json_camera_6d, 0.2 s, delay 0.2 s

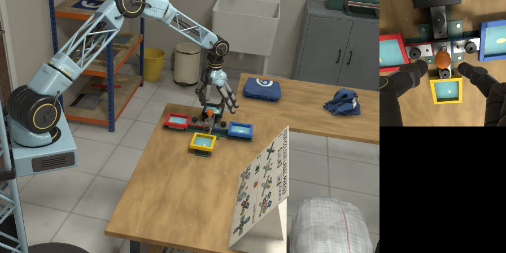R 98 -106 2046, -6 86 51, 94 23 -26, 48, tips 0 -36 175, 30 110 169, 0 35 177, -30 110 168. Base. Camera 1117, 7 -85 -52
{"arm": {"position": [0.098, -0.106, 2.046], "rotation": [0.342, -0.465, 0.816, 0.937, 0.228, -0.263], "gripper": 0.048, "thumb": [0.000, -0.036, 0.175], "index": [0.030, 0.110, 0.169], "middle": [0.000, 0.035, 0.177], "ring": [-0.030, 0.110, 0.168]}, "base": [0.000, 0.000, 0.000]}

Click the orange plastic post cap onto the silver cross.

{"arm": {"position": [0.103, -0.169, 2.007], "rotation": [0.342, -0.464, 0.817, 0.938, 0.229, -0.262], "gripper": 0.070, "thumb": [0.000, -0.047, 0.176], "index": [0.030, 0.124, 0.157], "middle": [0.000, 0.045, 0.178], "ring": [-0.030, 0.124, 0.157]}, "base": [0.000, 0.000, 0.000]}
